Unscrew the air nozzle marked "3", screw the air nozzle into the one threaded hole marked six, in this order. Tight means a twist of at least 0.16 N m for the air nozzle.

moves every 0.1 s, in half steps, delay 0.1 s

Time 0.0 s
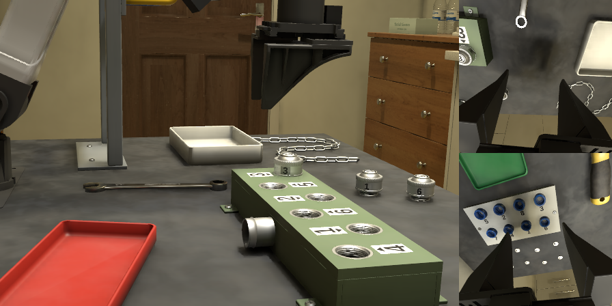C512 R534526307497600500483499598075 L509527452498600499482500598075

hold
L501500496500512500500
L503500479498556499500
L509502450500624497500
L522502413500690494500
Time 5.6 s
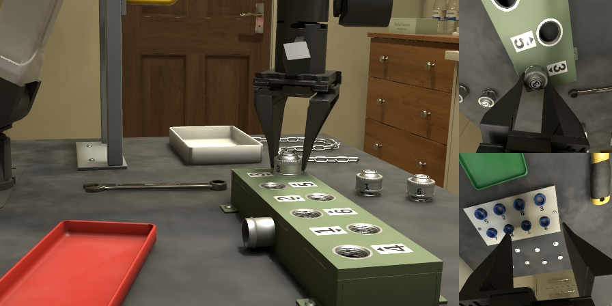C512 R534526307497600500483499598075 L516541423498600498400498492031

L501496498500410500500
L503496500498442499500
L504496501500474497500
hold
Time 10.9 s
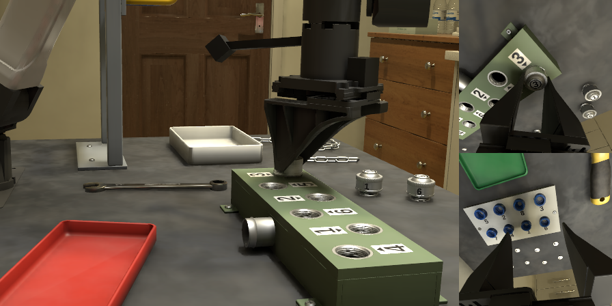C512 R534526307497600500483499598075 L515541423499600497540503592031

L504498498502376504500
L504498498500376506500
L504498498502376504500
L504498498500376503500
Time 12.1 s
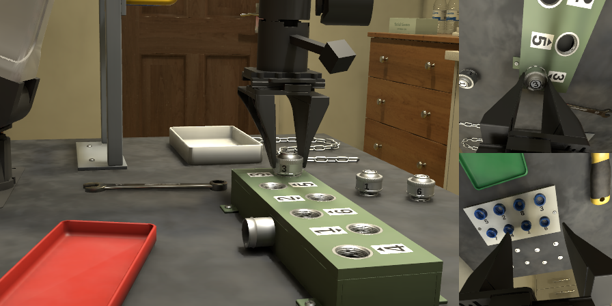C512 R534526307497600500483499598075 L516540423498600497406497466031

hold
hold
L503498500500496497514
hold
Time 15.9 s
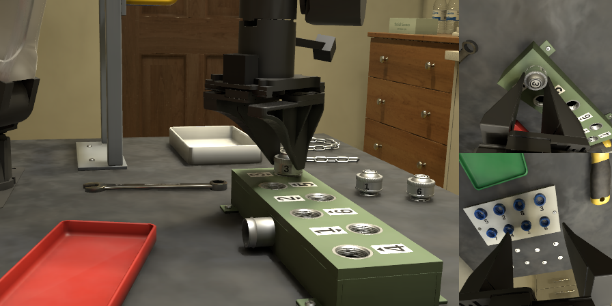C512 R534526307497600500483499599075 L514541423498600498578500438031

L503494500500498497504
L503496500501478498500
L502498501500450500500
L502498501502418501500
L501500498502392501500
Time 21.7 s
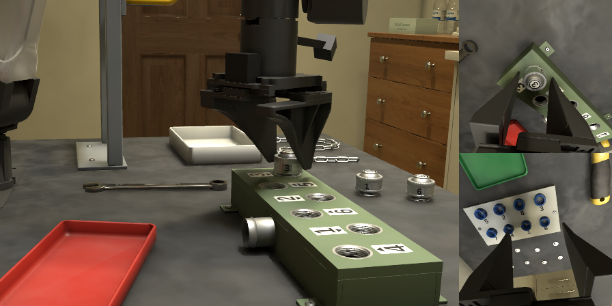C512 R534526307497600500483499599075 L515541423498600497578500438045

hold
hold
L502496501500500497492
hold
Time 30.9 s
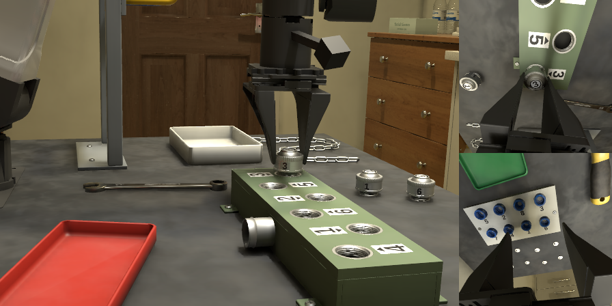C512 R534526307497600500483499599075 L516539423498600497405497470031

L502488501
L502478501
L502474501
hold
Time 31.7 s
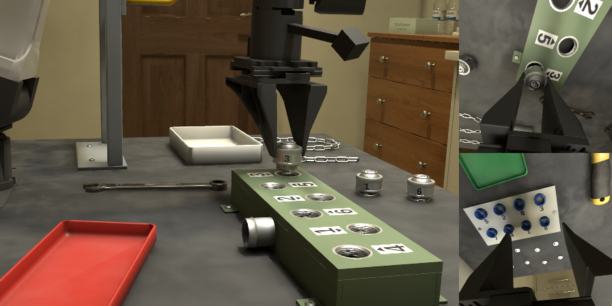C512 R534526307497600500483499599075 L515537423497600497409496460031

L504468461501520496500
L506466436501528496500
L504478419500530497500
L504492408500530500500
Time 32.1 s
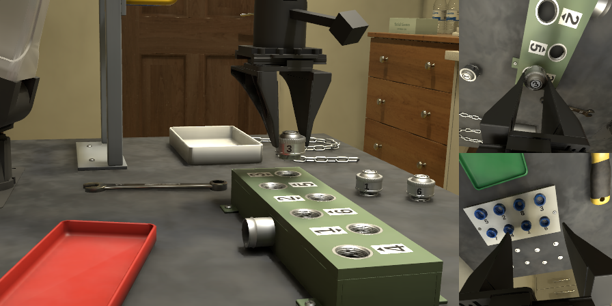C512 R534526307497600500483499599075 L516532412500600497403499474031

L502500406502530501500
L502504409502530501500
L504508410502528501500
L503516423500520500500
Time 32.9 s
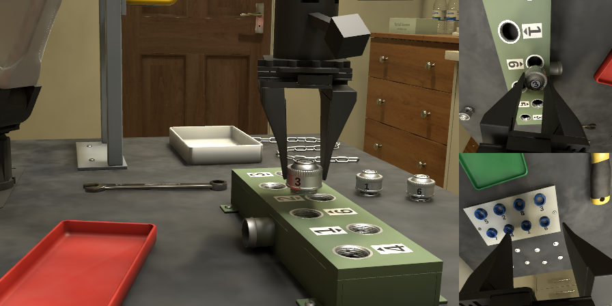C512 R534526307497600500483499598075 L516536387499600497400499497031

hold
hold
hold
L497512497
L495514496502500504500
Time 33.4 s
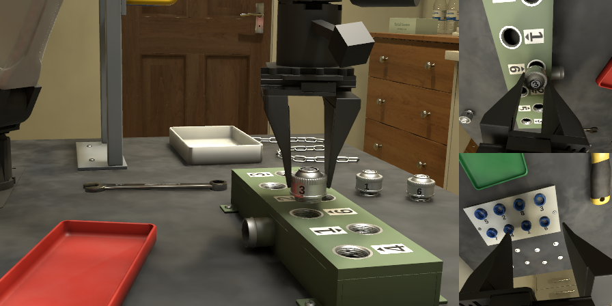C512 R534526307497600500483499598075 L517536386499600497400499497031

L497518497
L497518497
L498516499
L498518499
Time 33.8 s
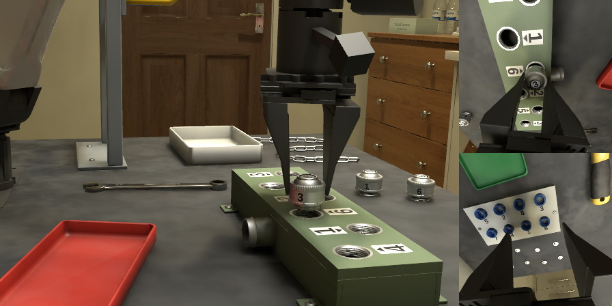C512 R534526307497600500483499599075 L516538386498600497400498497031

L498518499
L498518499
hold
hold
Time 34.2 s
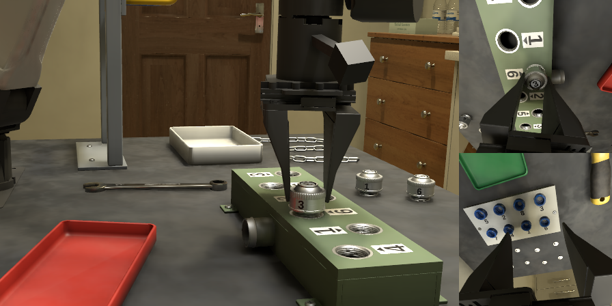C512 R534526307497600500483499599075 L516539386498600497400498497031

L499514502502524501500
L500514500500554500500
L500514497498588499500
L500512497498610499500
L498514499500620497500
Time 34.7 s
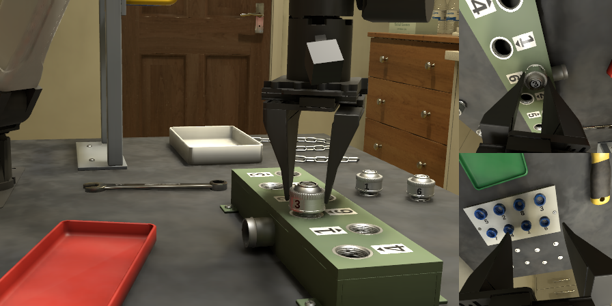C512 R534526307497600500483499599075 L517539386498600497407500537031

L499514502500622497500
L499514502500624497500
L499514502500626497500
L499514502501626498500
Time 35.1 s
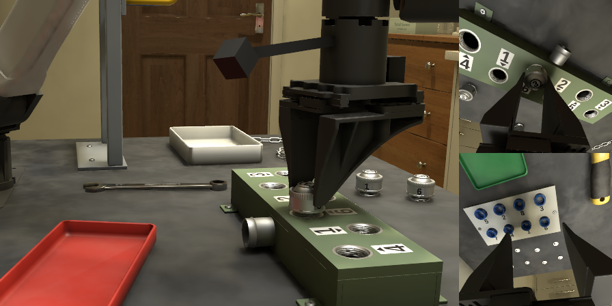C512 R534526307497600500483499599075 L516539385499600496463503593031

L499514502501624498500
L499514502501622498500
L499514502501624498500
L499514502501624498500
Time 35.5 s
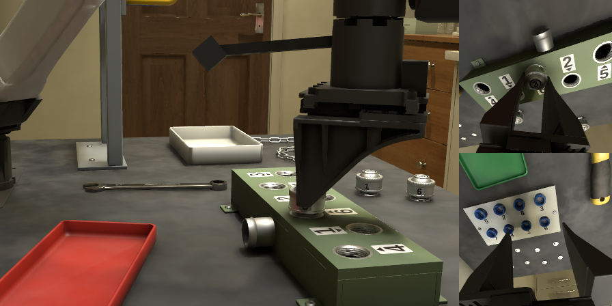C512 R534526307497600500483499599075 L516539386498600496544504590031

L499514502500626497500
L497516503500624497500
L497516503501624496500
L499516504501624496500
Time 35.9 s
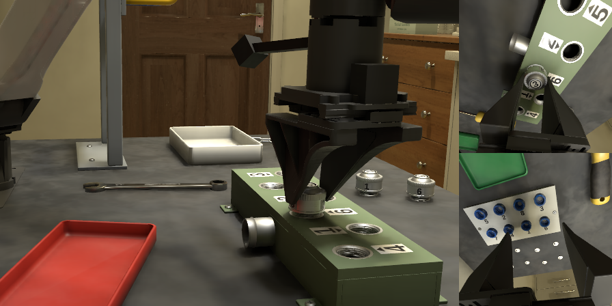C512 R534526307497600500483499599075 L515540386498600496596503527031

L499514504500624497500
L497514503500622497500
L497514503500620497500
L497512503500602497500
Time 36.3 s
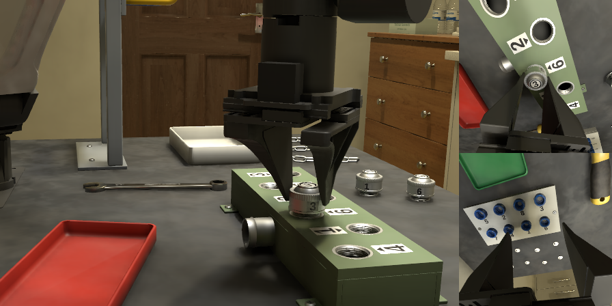C512 R534526307497600500483499599075 L515540386498600496580500439031

L497512500501580498500
L496512499500546500500
L496512499502520501500
hold
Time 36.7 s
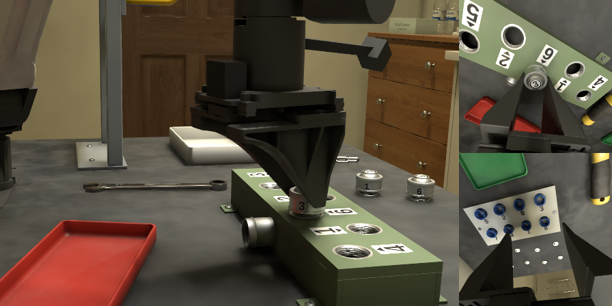C512 R534526307497600500483499598075 L516540387498600497553499415031

hold
L497500500
L499490502
L497480500
L500472497
L501470498
L500470497498502499500
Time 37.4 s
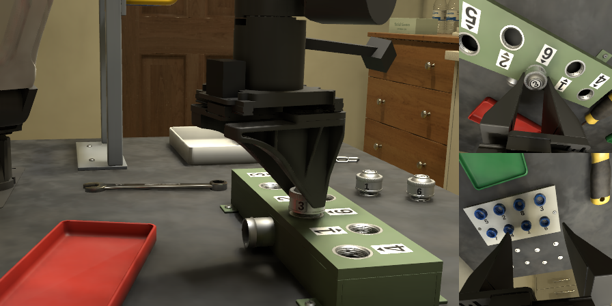C512 R534526307497600500483499599075 L516540387497600498553500415031

hold
hold
L501486498
L504498498
L501500498
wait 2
L501500498498502499514
hold
L498500499
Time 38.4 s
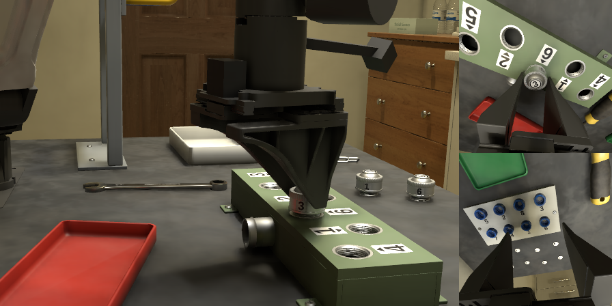C512 R534526307497600500483499599075 L516540387497600498553500415045

hold
L500498500500498500500
L501496498500476500500
L501496498500446500500
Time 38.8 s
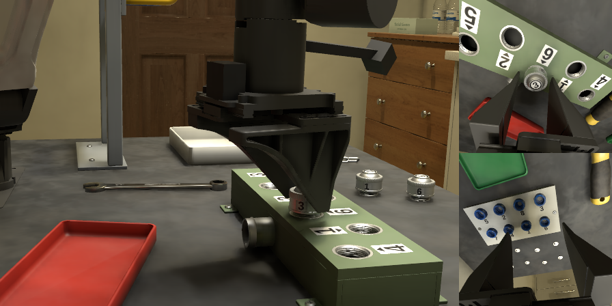C512 R534526307497600500483499599075 L515540387497600498557500418045

L503500497503414500500
L498504496503392503500
L497506495505382504500
L495504496503380505500
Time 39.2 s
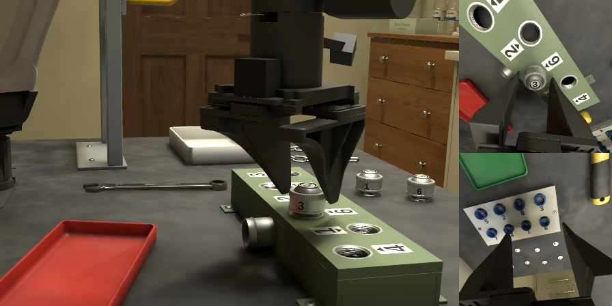C512 R534526307497600500483499599075 L516539387498600497596501472045

L497502495503380505500
L500502497505378504500
L501502498505378504500
L503504500503378505500
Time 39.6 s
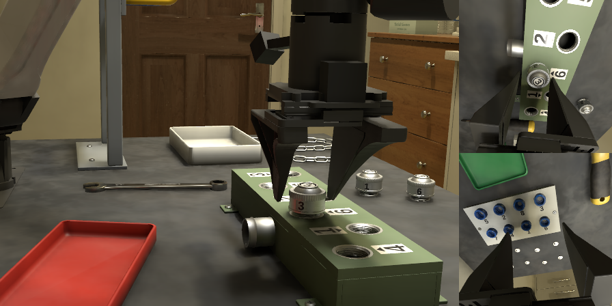C512 R534526307497600500483499599075 L515539386498600497591503542045

L504504501503376505500
L504504501505378504500
L504504498505376504500
L506504500505376504500
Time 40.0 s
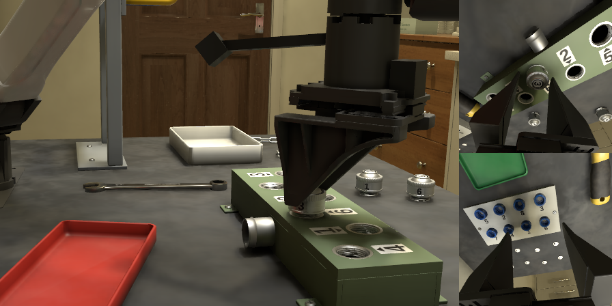C512 R534526307497600500483499599075 L515539385498600497530503595045

L503504503502378504500
L503496505502378501500
L505488504503376500500
L506484502503378500500
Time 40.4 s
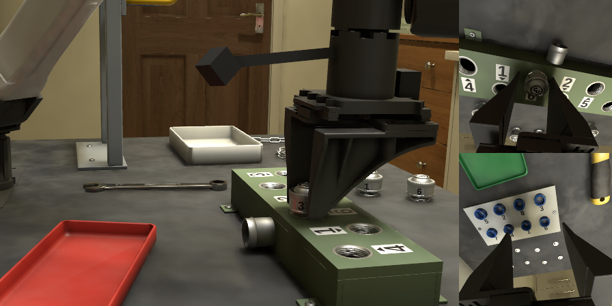C512 R534526307497600500483499599075 L516541385496600498441499581045

L504488501503378500500
L503492503503380500500
L502496504503396500500
L502496507502420501500
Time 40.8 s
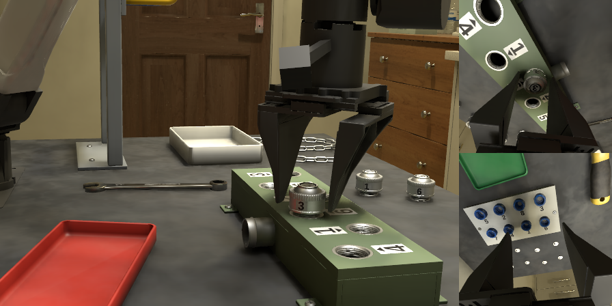C512 R534526307497600500483499599075 L516540385497600497403498523045

L500494506500452500500
hold
hold
L500492500500498497482
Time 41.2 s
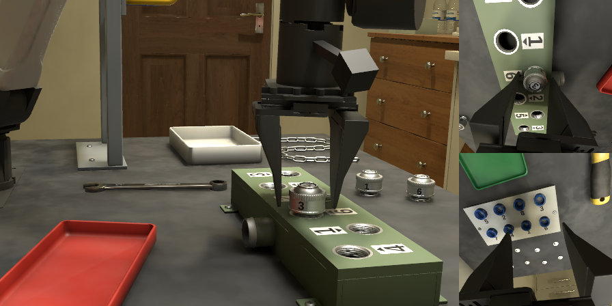C512 R534526307497600500483499599075 L516540386496600497400496495045

hold
hold
L500494500498500499492
hold
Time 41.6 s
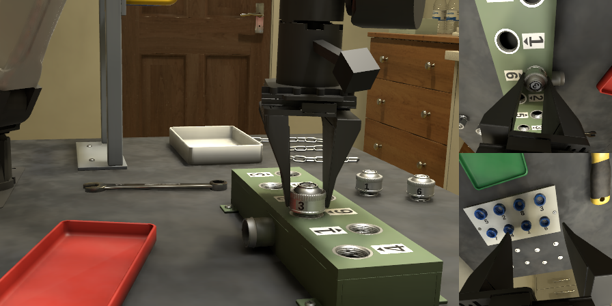C512 R534526307497600500483499599075 L517540386497600498400497494031

hold
L498492499500504497504
L498494499498526496500
L500496500497554497500
L498498496497590497500
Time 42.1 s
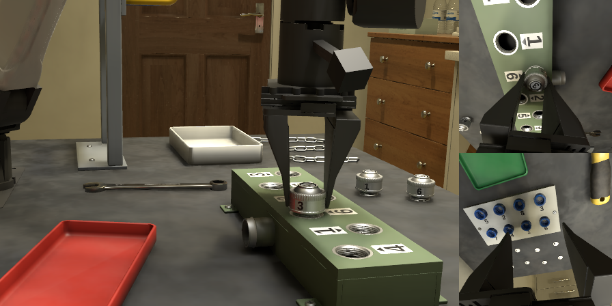C512 R534526307497600500483499599075 L517540386498600497401498510031

L498498496497612497500
L498500496497622497500
L498500499497622497500
L498502499497624497500
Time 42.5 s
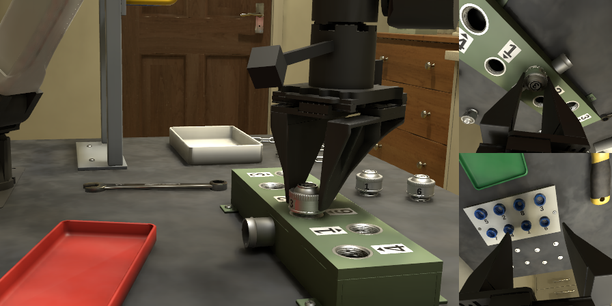C512 R534526307497600500483499599075 L516540386498600497436501577031

L498502499497622497500
L497502500497622497500
L499502502497624497500
L499502502498624496500
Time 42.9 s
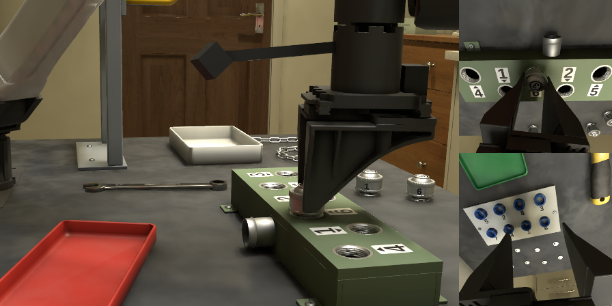C512 R534526307497600500483499599075 L516540385498600497514503599031

L497502503498624496500
L497502503498624499500
L497502503498624499500
L499502504498622496500
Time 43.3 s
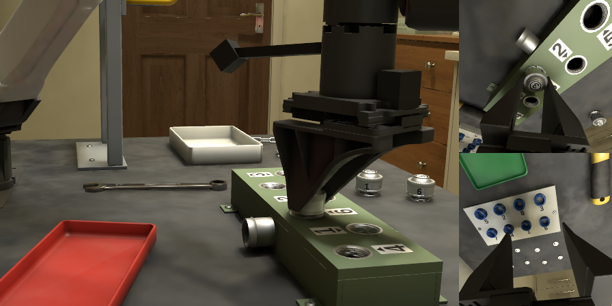C512 R534526307497600500483499599075 L515540386497600497588504548031

L499502504498624496500
L499502504497624497500
L499502504497622497500
L497502503497624497500
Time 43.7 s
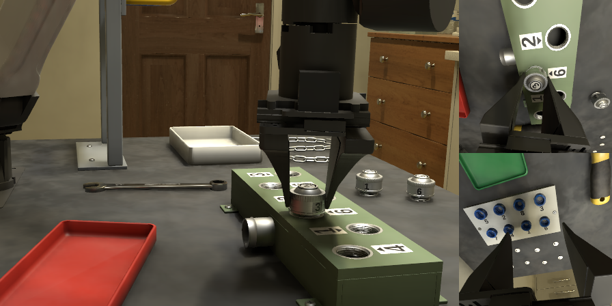C512 R534526307497600500483499598075 L515541386497600497597502477031

L500502503498622496500
L499500502497602497500
L499500502498582499500
L498500499498550499500
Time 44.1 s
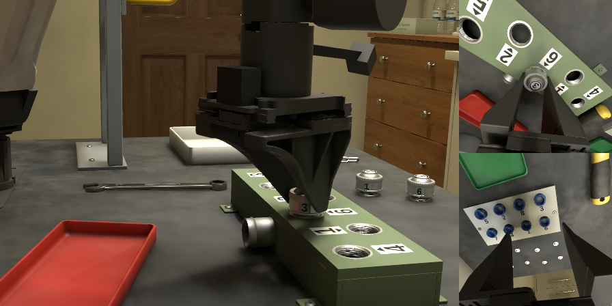C512 R534526307497600500483499599075 L516541387497600497560500420031

hold
hold
hold
L498500499500504500514
hold
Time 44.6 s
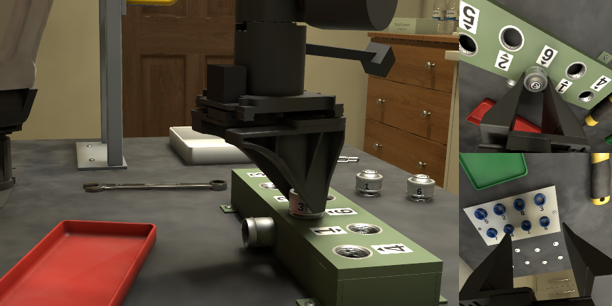C512 R534526307497600500483499599075 L516541386497600498553500415040

hold
hold
L499498502500488500500
L499496502502462501500
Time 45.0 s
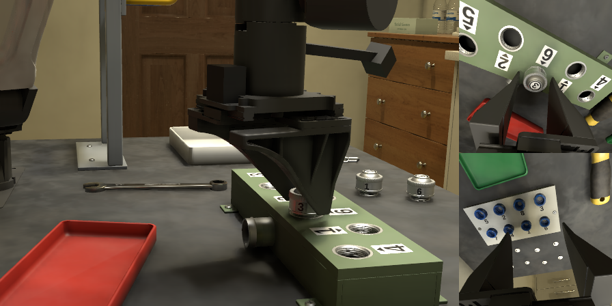C512 R534526307497600500483499599075 L515541387497600498555500416045

L500496500502430501500
L501496496502402501500
L500500494503388503500
L500500494505380504500
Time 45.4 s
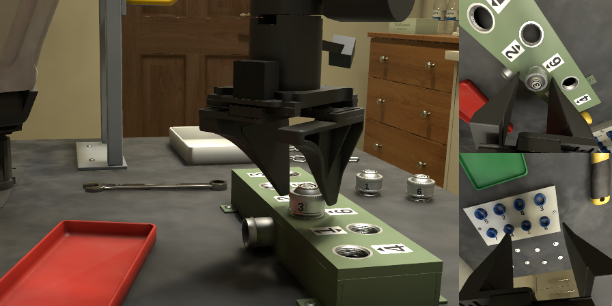C512 R534526307497600500483499599075 L516539387498600497596501471045

L498502493506378505500
L498502496503378505500
L502502501505378504500
L503502503505376504500
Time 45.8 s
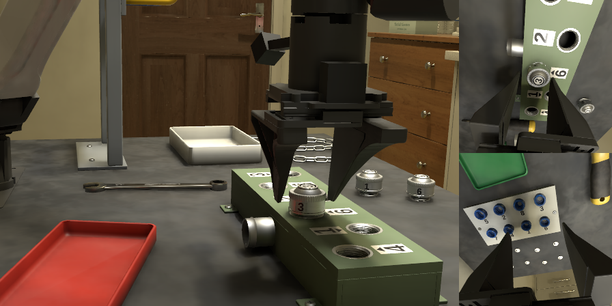C512 R534526307497600500483499599075 L515539386498600497591503542045

L504502501505378504500
L503504500505378504500
L504504501505376504500
L504506501505378504500
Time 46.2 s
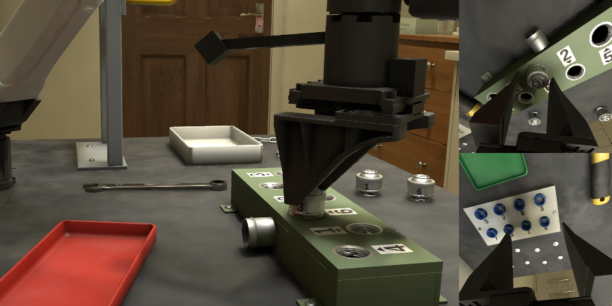C512 R534526307497600500483499599075 L515538385498600497530503595045

L505506504503378505500
L502502504503378503500
L505490504503376500500
L506484502501378498500
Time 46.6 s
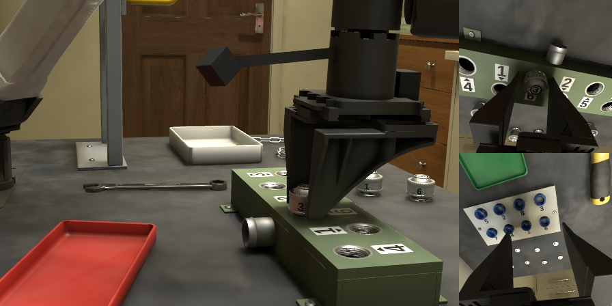C512 R534526307497600500483499599075 L516541386496600498449500586045

L506484502501378498500
L503490503503378500500
L502494504502388501500
L503494505502406501500
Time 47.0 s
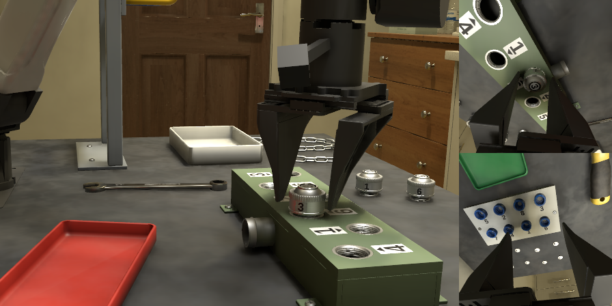C512 R534526307497600500483499599075 L516540386497600497401498516045

L502494504502436501500
L503492505501468498500
hold
L500492500
